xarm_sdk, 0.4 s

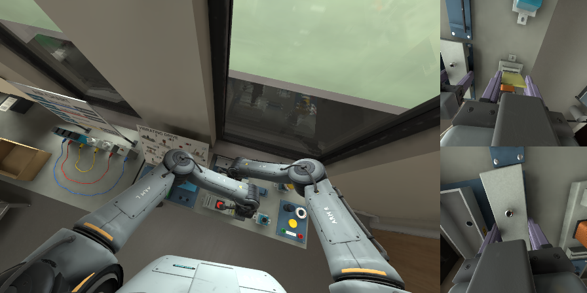R 358 -49 26, 0 0 -100, -99 11 0, 58. L 195 -90 116, -8 1 -100, -99 13 8, 49. Base. Head 8 69. Camera 215 8 966, 36 5 -93, 14 -99 0
right.set_servo_cartesian([357.7, -49.0, 26.5, 179.9, -0.1, -96.5])
right.set_gripper_position(522)
left.set_servo_cartesian([194.7, -90.2, 116.4, 175.1, 0.1, -97.2])
left.set_gripper_position(445)
base.move(0.0, 0.0, 0.0)
head.move(8.1, 68.8)

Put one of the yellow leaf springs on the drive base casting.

right.set_servo_cartesian([357.9, -48.7, 26.5, 179.9, 0.0, -96.5])
right.set_gripper_position(432)
left.set_servo_cartesian([196.3, -89.1, 105.8, 175.1, 0.2, -97.2])
left.set_gripper_position(355)
base.move(-0.1, 0.2, 0.0)
